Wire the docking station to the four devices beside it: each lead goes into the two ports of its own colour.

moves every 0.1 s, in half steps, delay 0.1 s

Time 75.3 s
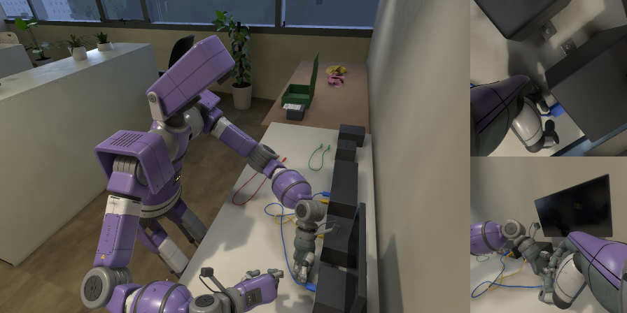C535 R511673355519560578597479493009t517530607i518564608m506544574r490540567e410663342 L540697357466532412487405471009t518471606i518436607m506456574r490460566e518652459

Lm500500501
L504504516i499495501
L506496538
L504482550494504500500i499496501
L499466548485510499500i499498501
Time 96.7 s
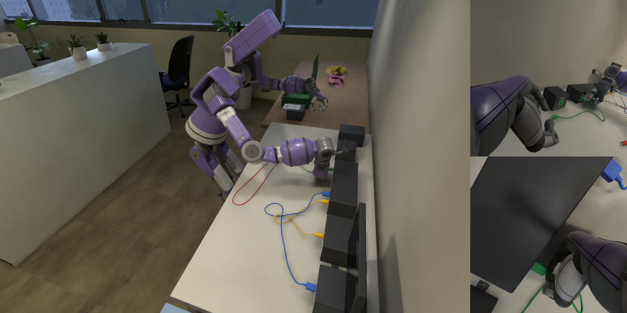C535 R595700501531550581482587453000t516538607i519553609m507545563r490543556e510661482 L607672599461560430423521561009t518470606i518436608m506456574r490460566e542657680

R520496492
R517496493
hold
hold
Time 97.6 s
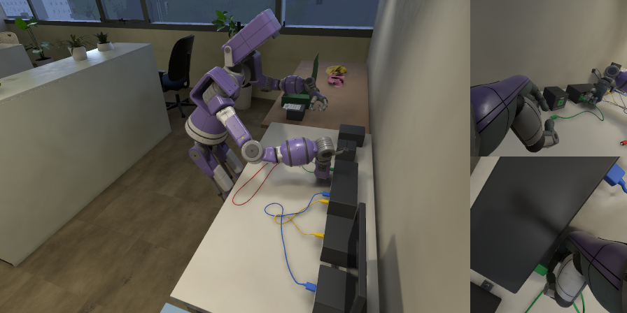C535 R596699501531550581482587453000t514539606i519553610m507545563r490543556e511660483 L606672599461560430423521561009t518470606i518436608m506456574r490460566e542657680

R511494496
R502496499499500496500
R498498501
R496500501
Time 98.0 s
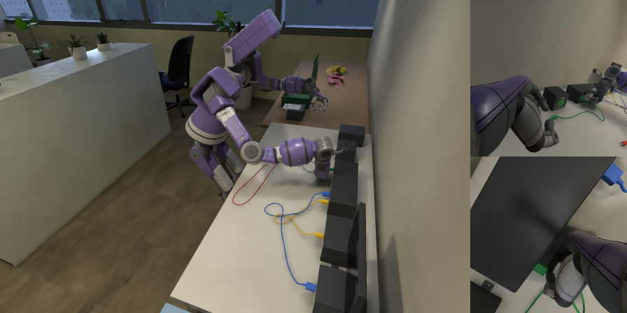C535 R596699501532550580483586453000t515538606i519553609m507545563r490543556e510661482 L607672599461560430423521561009t518470606i518436608m506456574r490460566e542657680

R496500501
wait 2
Rt504517489i504483486m500500501r500500501
Rt503508495i502493493m500498503r500498504
Rt502496500i499506498m500499507r500498508
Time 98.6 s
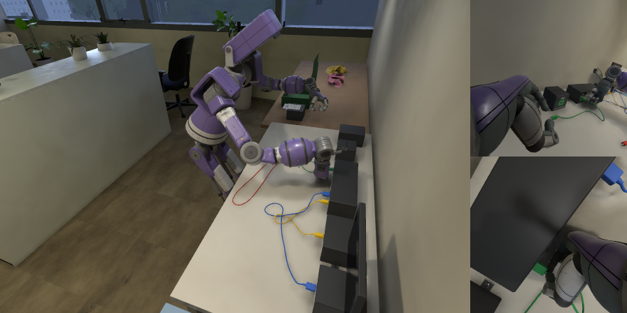C535 R596699501532550580483587453000t516538606i519553609m507544564r490542557e509661482 L607672599461560430423521561009t518470606i518436608m506456574r490460566e542657680

Rt502492500i499511499r500500507
Rt501490501i498512500m500500506r500499506
Ri499507500m499500505
Rt500498500i500501500
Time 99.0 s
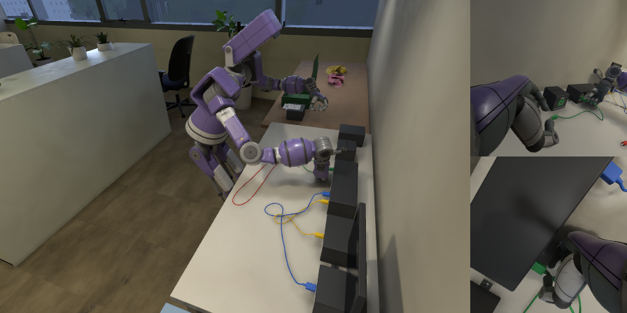C535 R595699501532550581483587453010t518529607i518565608m506543572r490540566e509661482 L607672599461560430423521561009t518470606i518436608m506456574r490460566e542657680

Ri500499500
Rm500500501
hold
R492492490
R482480475
R471466475495496498500
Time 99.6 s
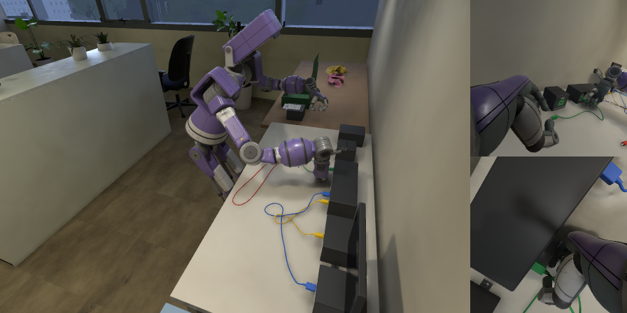C535 R594698499532550580483587453009t518529606i518564608m506543574r490540566e508661481 L607672599461560430423521561009t518470606i518436608m506456574r490460566e542657680

R466454494488488496500
R470452516482482492500
R480460527477478490500
R488468530472476489500
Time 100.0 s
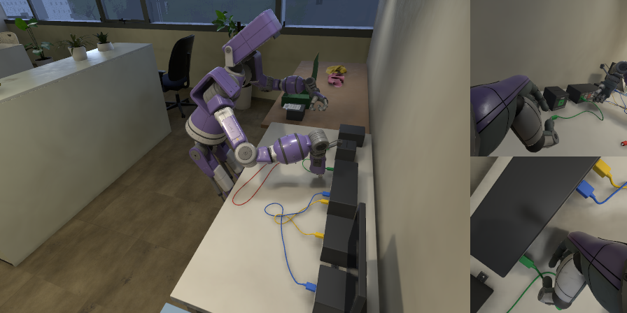C535 R587689500526558577493580441009t518529606i518564608m506543574r490540566e503659476 L607672599461560430423521561009t518470606i518436608m506456574r490460566e542657680

R494472534472474489500
R500476539472474489500
R504480543474476489500
R508484548471474488500
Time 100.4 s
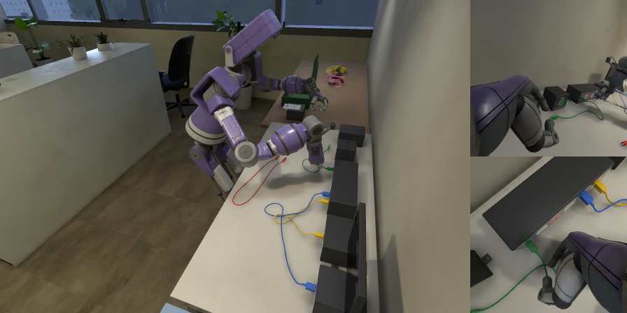C535 R586684506519570569509568428009t518529606i518564608m506543574r490540566e505657476 L607672599461560430423521561009t518470606i518436608m506456574r490460566e542657680

R512488551472474489500
R516492552472474489500e533490513
R519496553472476489500
R521498554473476487500
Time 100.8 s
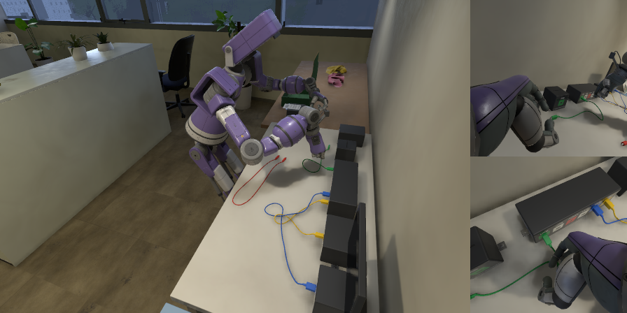C535 R589683517513583554530549418009t518529606i518564608m506543574r490540566e512656479 L607672599461560430423521561009t518470606i518436608m506456574r490460566e542657680

R523500558471474488500
R524504557471474488500
R526506554472476489500
R527510554474476489500
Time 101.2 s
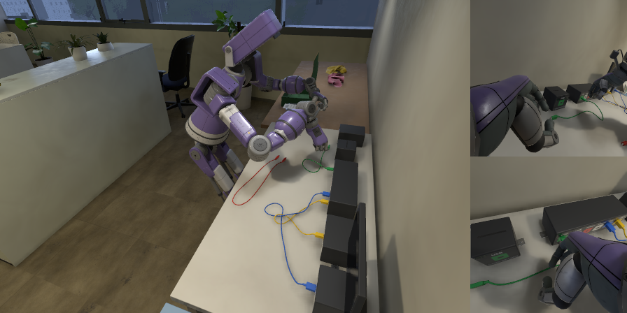C535 R594684527512591541547531417009t518529606i518564608m506543574r490540566e520656485 L607672599461560430423521561009t518470606i518436608m506456574r490460566e542657680

R529512553474476489500
R528514549471476488500e533490530
R530516549471476488500
R530518544471476488500
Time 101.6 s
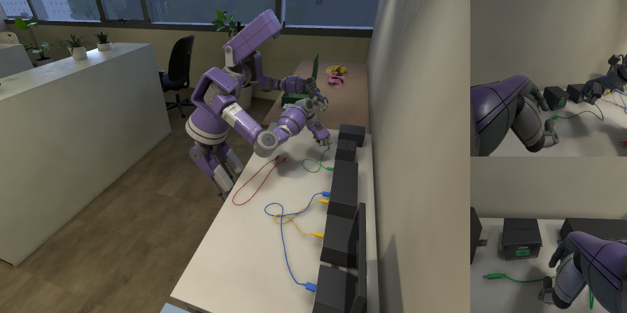C535 R601687538515596522565507424009t518529606i518564608m506543574r490540566e527654492 L607672599461560430423521561009t518470606i518436608m506456574r490460566e542657680

R529522542472476489500
R528522538474474489500
R528524532474474489500
R525524525473476487500
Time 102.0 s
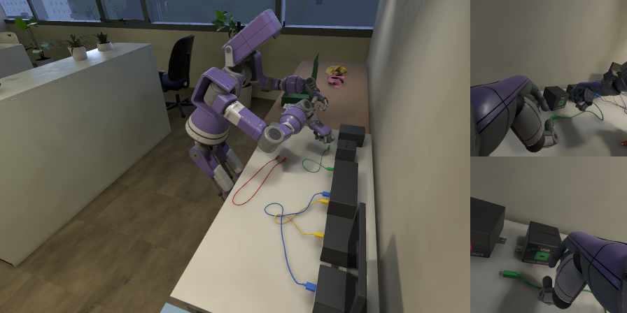C535 R606691545519598507576490436009t518529606i518564608m506543574r490540566e531654499 L607672599461560430423521561009t518470606i518436608m506456574r490460566e542657680

R523524521474478489500
R523528515477480490500e510496513
R522530506482484492500
R515524500490490495500
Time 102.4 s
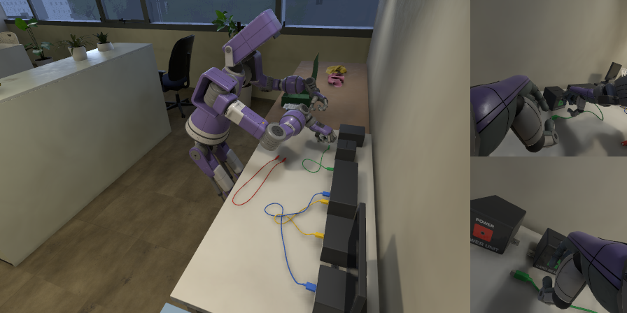C535 R611696548526596493583474452009t518529606i518564608m506543574r490540566e533653502 L607672599461560430423521561009t518470606i518436608m506456574r490460566e542657680

R507512502
R501502502499498498500
R500500500
hold
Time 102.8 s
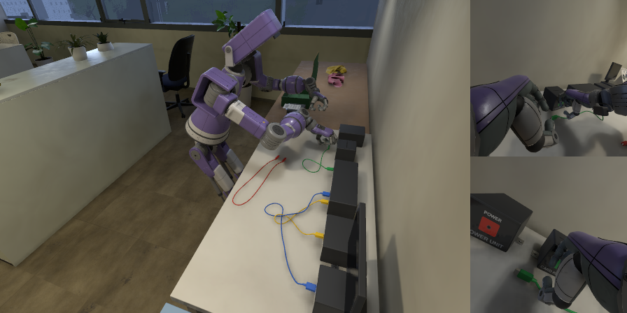C535 R613699549528595491585470456009t518529606i518564608m506543574r490540566e533654503 L607672599461560430423521561009t518470606i518436608m506456574r490460566e542657680

R503514503
R510538509
R513550510501498502500
R510544505
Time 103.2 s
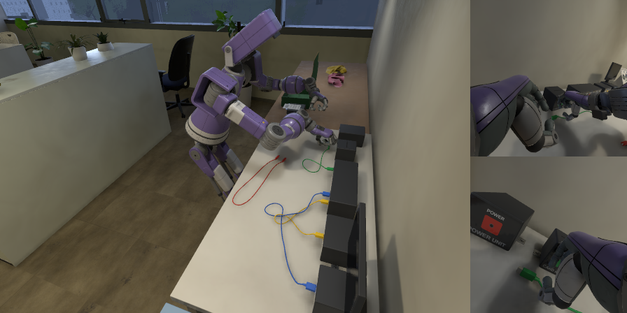C535 R614704550529595491585470456008t518529606i518562607m506543574r490540566e533657506 L606672599461560430423521561009t518470606i518436608m506456574r490460566e542657680

R507526497
Ri500503500
hold
hold
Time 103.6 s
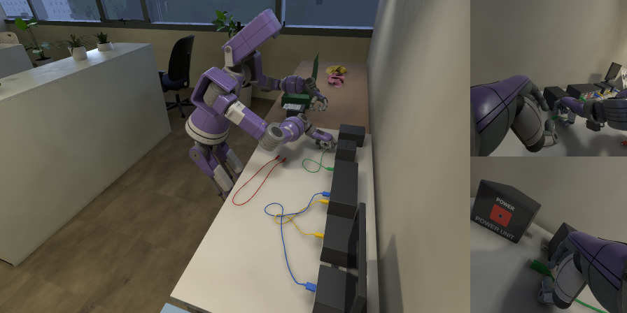C535 R614707551530595491585469457008t518530606i518562607m506543574r490540566e533658506 L607672599461560430423521561009t518470606i518436608m506456574r490460566e542657680

R508506493i499504501
R509506490501502502500t499500500
hold
Ri499505501
Rt500501500
hold
Ri499506501
R510506487500504504500t500500501
hold
R510506487501504504500
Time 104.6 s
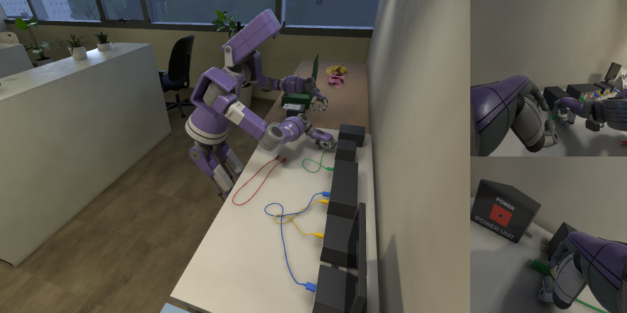C535 R614707551530595491584469456008t517530607i518563608m506543574r490540566e533658507 L606672599461560430423521561009t518470606i518436608m506456574r490460566e542657680

hold
Rt500499500i499506501
hold
Rt501503500i500500501
R511506485t501505500i501496500e506492498
R513506484i501495500e506490498
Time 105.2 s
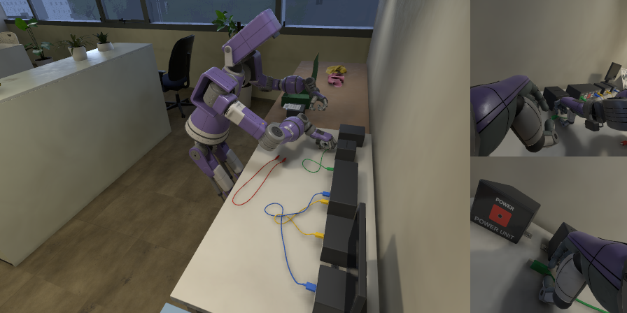C535 R614707551530595491584469455004t518533607i518560608m506543574r490540566e533658507 L607672599461560430423521561009t518470606i518436608m506456574r490460566e542657680

R512506487i501495500
Ri500496500
Rt499501500i500496500
Rt500502500i500501501
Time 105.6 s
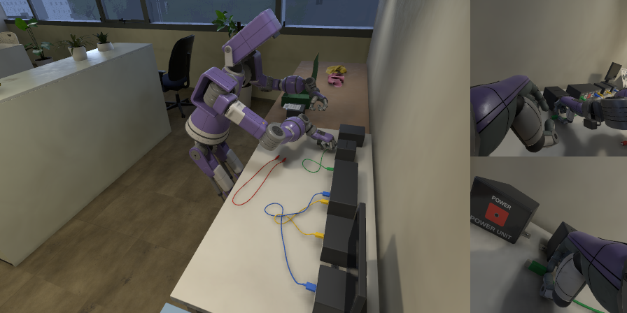C535 R615707550530595491584469455000t517535607i519552608m506543574r490540566e533657507 L607672599461560430423521561009t518470606i518436608m506456574r490460566e542657680

Rt500502499i500498499
Rt501507496i502493496m500500498r500500498
R503500497t501512493i502489493m500500497r500500497
R492476501506504504500t501513493i502489493m500500497r500500497
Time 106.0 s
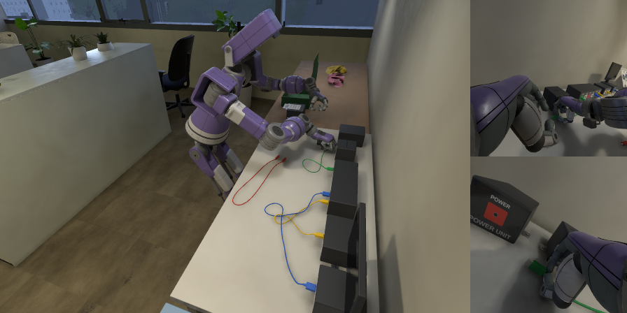C535 R615707549529595491584470454000t518535607i521551608m506543572r490540564e533657506 L607672599461560430423521561009t518470606i518436608m506456574r490460566e542657680

R478450504511508506500t501514492m500500497r500500497
R472448505517514511500i502489492m500500497r500500497
R477464502524518512500m500500497r500500497
R483476500527522515500e502496493
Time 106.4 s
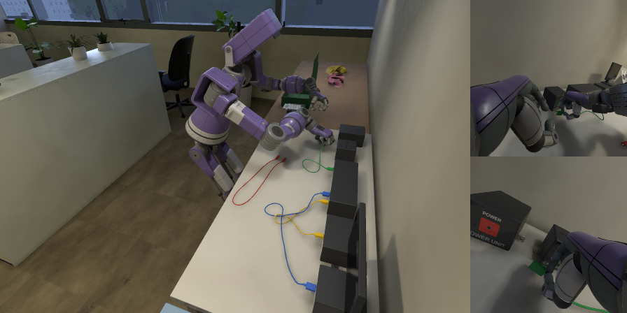C535 R611698550523597500581481444000t517535607i519551608m506543569r490540560e533656504 L607672599461560430423521561009t518470606i518436608m506456574r490460566e542657680

R482480498527522515500m500500497r500501497
R482480498527522513500
R482482498529522512500m500500497r500501498
R482486498529522512500
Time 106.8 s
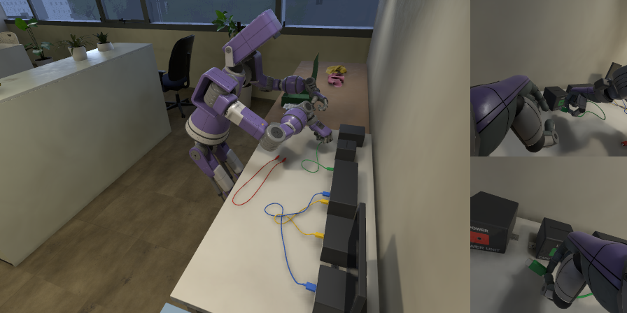C535 R606694551514597519570504429000t517535607i519551608m506543565r490541557e532656503 L607672599461560430423521561009t518470606i518436608m506456574r490460566e542657680

R482488498529522514500m500501498r500501499
R482490498527520513500
R484490498527520513500
R483494496527522513500e491506493
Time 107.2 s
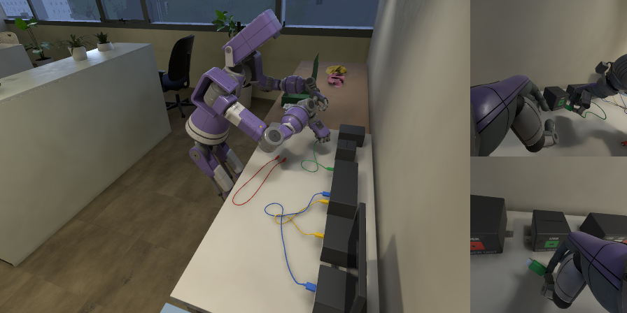C535 R603692551510593534559522422000t517535607i519551608m506544564r490542556e530659502 L607672599461560430423521561009t518470606i518436608m506456574r490460566e542657680

R485494495527522513500e492498486
R487496494527522513500e493494481
R487498494529522514500e490500485
R487500494529522512500
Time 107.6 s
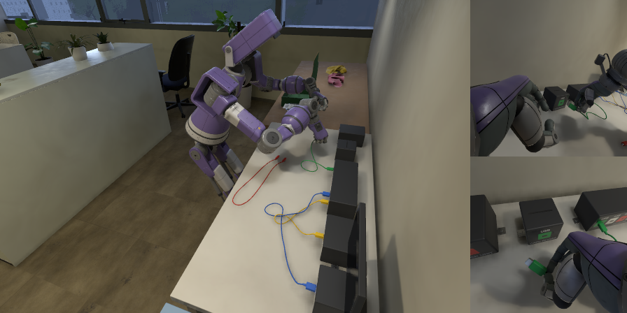C535 R599690551508584553541546421000t517535607i519551608m506544564r490542556e529658499 L607672599461560430423521561009t518470606i518436608m506456574r490460566e542657680

R488502492529522512500
R491504493527520513500
R491506493527520515500
R493506494527520513500
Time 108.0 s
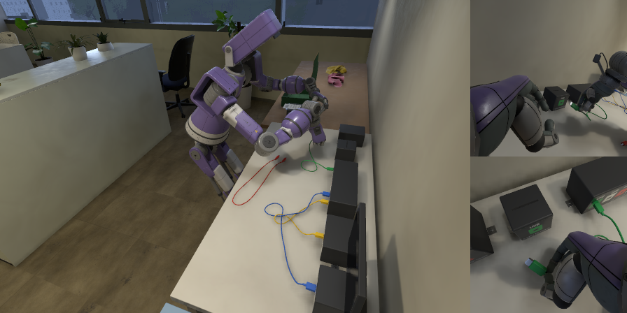C535 R597691550509575566526562426000t517535607i519551608m506544564r490542556e525662499 L607672599461560430423521561009t518470606i518436608m506456574r490460566e542657680

R495508493529522512500
R499510492529522512500
R501512491529522512500
R503512490527522513500
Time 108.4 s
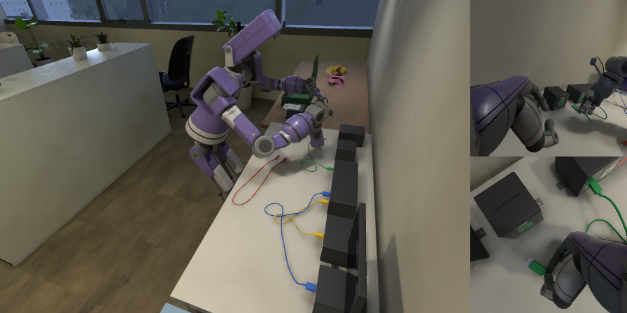C535 R597692549515561578509578438000t517535607i519551608m506544564r490542556e522665499 L607672599461560430423521561009t518470606i518436608m506456574r490460566e542657680

R505514490527522513500
R507514491529522512500
R511514489529522512500
R513516489527522513500
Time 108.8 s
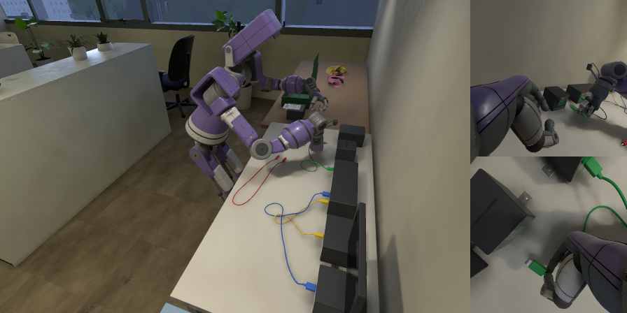C535 R599694547523546586492589455000t517535607i519551608m506544564r490542556e519669500 L607672599461560430423521561009t518470606i518436608m506456574r490460566e542657680

R517518489526520511500
R529524486520514507500
R538526483510508505500
R529516486505504502500
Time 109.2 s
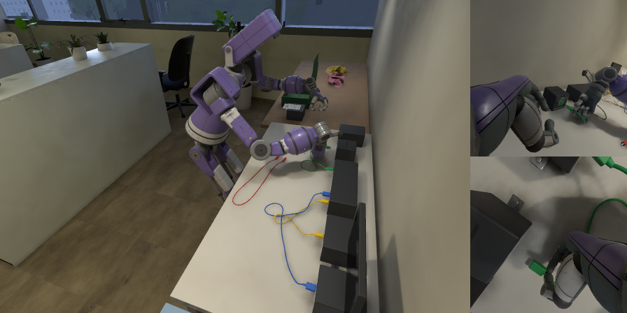C535 R605699544529535589482593469000t517535607i519551608m506544564r490542556e521669502 L607672599461560430423521561009t518470606i518436608m506456574r490460566e542657680

hold
hold
hold
R503498497484496498500
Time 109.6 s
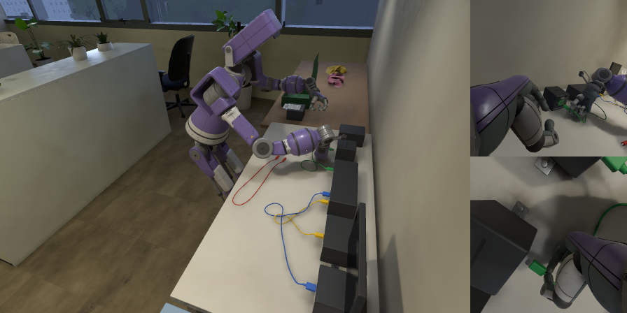C535 R606699543530534589482594470000t517535607i519551608m506544564r490542556e522668503 L607672599461560430423521561009t518470606i518436608m506456574r490460566e542657680

R507496495473492498500
R509494494478494498500
R507500497
hold
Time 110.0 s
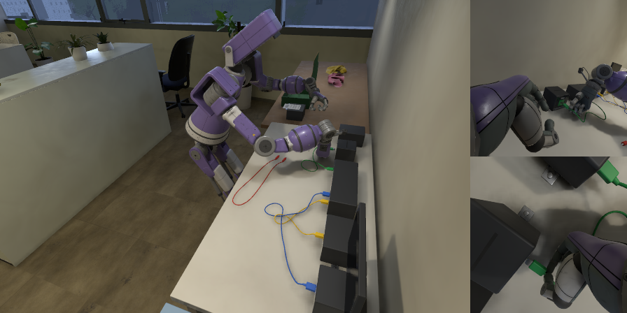C535 R608699542527546585484589457000t517535607i519551608m506544564r490542556e524666503 L607672599461560430423521561009t518470606i518436608m506456574r490460566e542657680

hold
hold
R501498502504498499500
R504500500506498498500
R509500496
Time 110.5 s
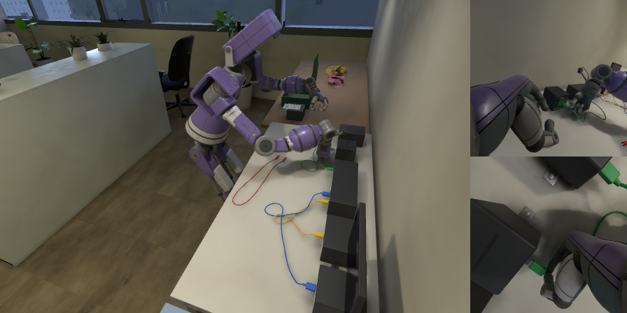C535 R608699542527544586485590459000t517535607i519551608m506544564r490542556e524665503 L607672599461560430423521561009t518470606i518436608m506456574r490460566e542657680

R515500494
R511500496
hold
hold
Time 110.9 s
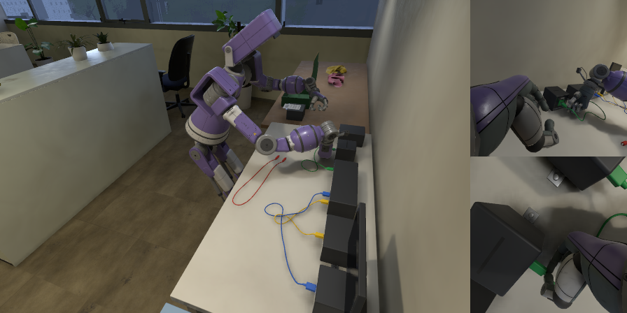C535 R609699542527543586485590459000t517536607i519551608m506544564r490542556e526664503 L607672599461560430423521561009t518470606i518436608m506456574r490460566e542657680

hold
hold
hold
hold
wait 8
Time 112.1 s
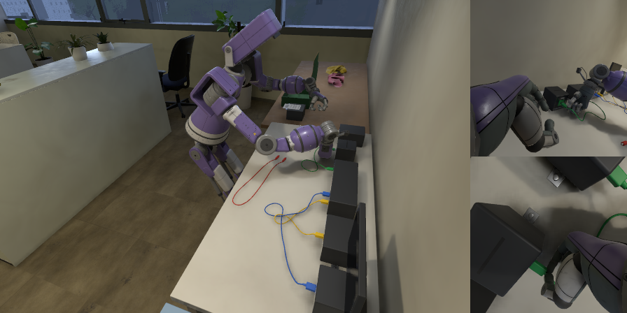C535 R610699542527543586485590459000t517536606i519551608m506544564r490542556e526665503 L607672599461560430423521561009t518470606i518436608m506456574r490460566e542657680

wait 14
R509500496499506496500t502515492i503486490m500501499r500501499
R515500494498512494500t503520488i504483486
R518498491498512494500i505482485
R519496488
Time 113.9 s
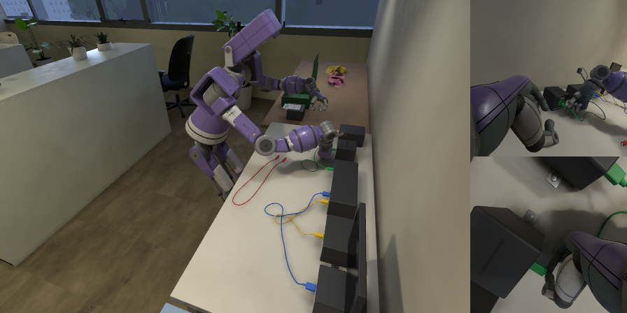C535 R611699542532543584485590459000t515537606i519552609m506545563r490543556e525666504 L606672599461560430423521561009t518470606i518436608m506456574r490460566e542657680

R521496488t505519488
Ri505481484
R517498493
hold
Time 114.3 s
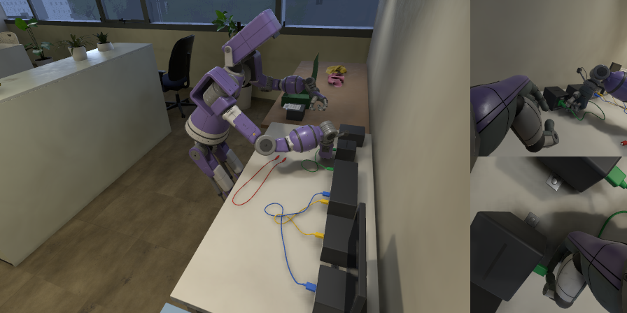C535 R612699541533543584485590459000t515537606i519552609m506545563r490543555e525665504 L606672599461560430423521561009t518470606i518436608m506456574r490460566e542657680

hold
hold
R518496491
R520494490
hold
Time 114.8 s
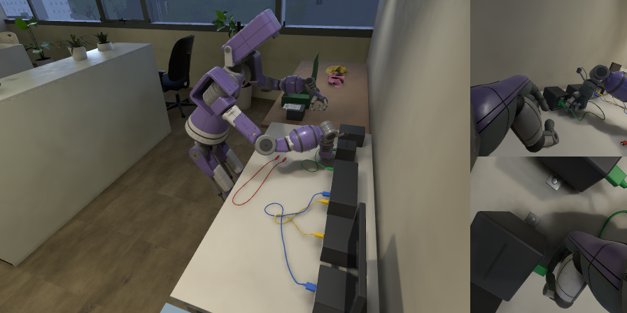C535 R612699541533543584485590460000t515538606i519552609m506545563r490543555e525665504 L606672599461560430423521561009t518470606i518436608m506456574r490460566e542657680

hold
R519496488
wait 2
R510496492
R503498497e496498489
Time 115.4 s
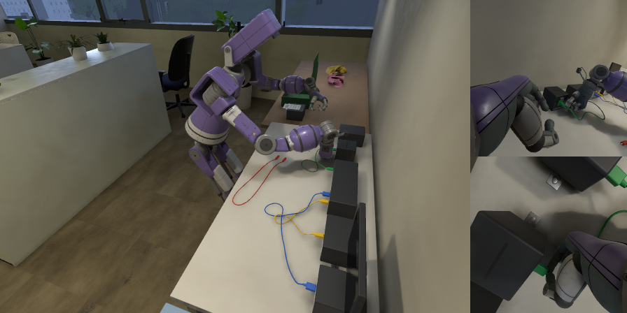C535 R612699541534543584485590460000t515537606i519552609m506545563r490543555e525665504 L607672599461560430423521561009t518470606i518436608m506456574r490460566e542657680

R497500499
R496500501
hold
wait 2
Rt503514492i503488490m500500502r500499502
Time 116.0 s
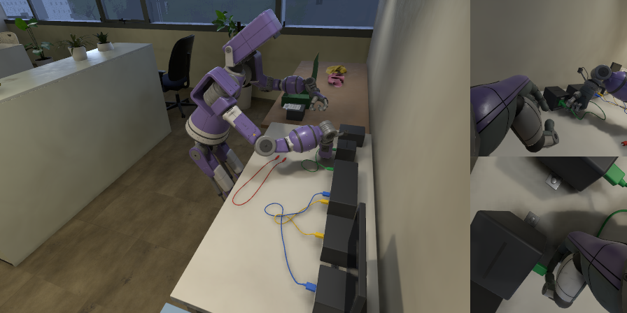C535 R611699541534543584485590459000t516537606i519552609m506545563r490543556e524665502 L607672599461560430423521561009t518470606i518436608m506456574r490460566e542657680

Rt502502499i500501496m500499506r500497506
Rt502494500i499511498m500497508r500499507
R497500499t502492501i499512499m500499508r500499508
Rt500491501i498511501m500500505r500499505
Rt499496500i499504501m500500502
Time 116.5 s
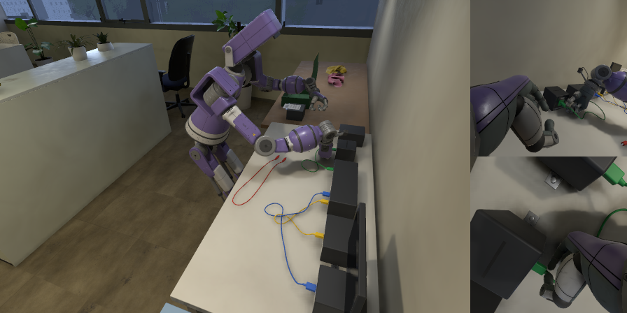C535 R611699541534543584486590459006t518531606i518562607m506543572r490541564e524665502 L607672599461560430423521561009t518470606i518436608m506456574r490460566e542657680

Rt499500500m500500502
Rt500501500
hold
R497500497
R486490482
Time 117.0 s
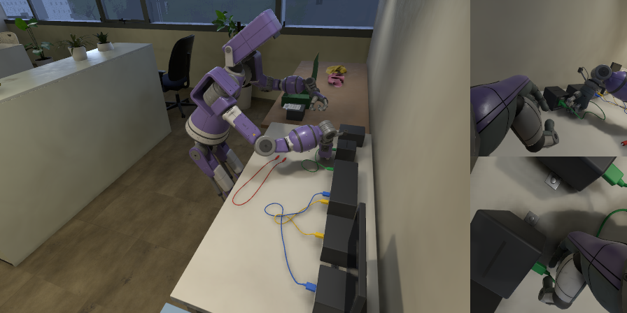C535 R611699541534543584486590459009t517530606i518564608m506543574r490540566e524665502 L607672599461560430423521561009t518470606i518436608m506456574r490460566e542657680

R475478469500498500500
R468466472492492497500
R464464486483486494500i500499500
R463468493476482492500
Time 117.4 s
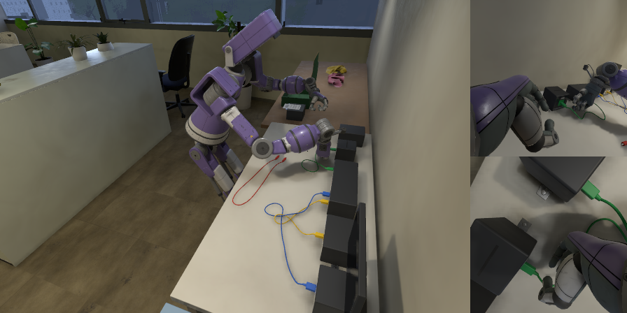C535 R605693536531548582490588453009t517530606i517565608m506543574r490540566e520665497 L607672599461560430423521561009t518470606i518436608m506456574r490460566e542657680

R459474495472478494500
R457480493472478494500
R454484492472478494500
R451486491471476492500
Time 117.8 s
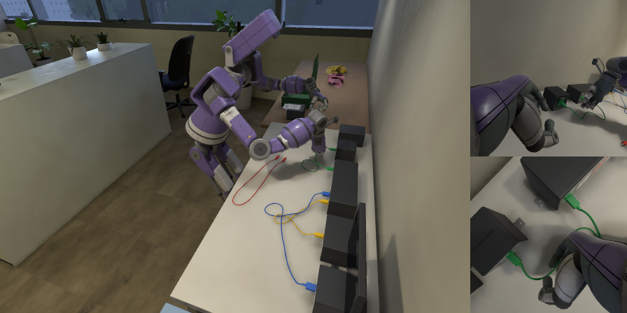C535 R595689535522563575502576436009t517530606i518564608m506543574r490540566e517664491 L607672599461560430423521561009t518470606i518436608m506456574r490460566e542657680

R447488491472476494500
R445492491472476494500
R443496490472476494500e474488467
R441498491472474494500e474474456
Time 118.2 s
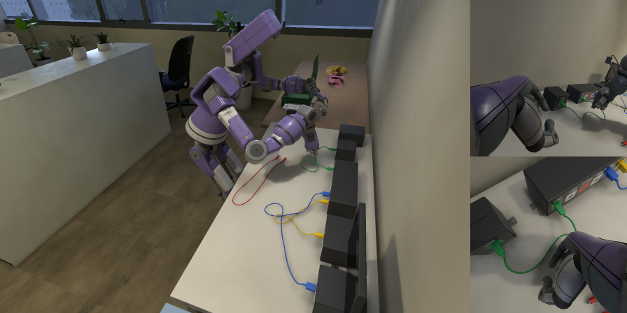C535 R582688532512578562520559422009t517530606i518564608m506543574r490540566e512662485 L607672599461560430423521561009t518470606i518436608m506456574r490460566e542657680

R443500490474476495500e475472458
R442504488474476495500e474480465
R443506490474476495500
R443508490473474496500
